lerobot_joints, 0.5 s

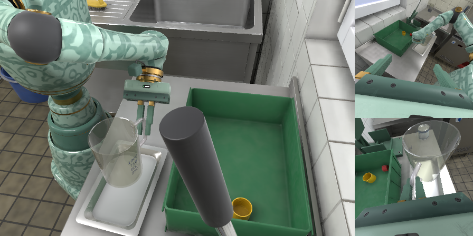R joints 114 38 -129 106 -156 132 102, 464 -367 153, 3 -77 -63, -100 -7 3, 9. L joints 84 42 -33 129 -110 94 -9, 377 71 430, 28 -79 -54, -93 -36 4, 110. Torso joints 347. Camera 643 -812 688, -14 68 -72, 98 18 -2
{"right_j1.pos": 114.1, "right_j2.pos": 37.6, "right_j3.pos": -129.0, "right_j4.pos": 106.3, "right_j5.pos": -155.5, "right_j6.pos": 132.5, "right_j7.pos": 102.2, "right_grip.pos": 8, "left_j1.pos": 83.8, "left_j2.pos": 42.1, "left_j3.pos": -32.8, "left_j4.pos": 128.7, "left_j5.pos": -109.5, "left_j6.pos": 93.7, "left_j7.pos": -8.8, "left_grip.pos": 100, "t1.pos": 347.2}

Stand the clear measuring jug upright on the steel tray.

{"right_j1.pos": 108.6, "right_j2.pos": 36.9, "right_j3.pos": -128.8, "right_j4.pos": 104.8, "right_j5.pos": -157.3, "right_j6.pos": 130.2, "right_j7.pos": 105.5, "right_grip.pos": 0, "left_j1.pos": 83.8, "left_j2.pos": 42.1, "left_j3.pos": -32.7, "left_j4.pos": 128.7, "left_j5.pos": -109.5, "left_j6.pos": 93.7, "left_j7.pos": -8.8, "left_grip.pos": 100, "t1.pos": 347.0}
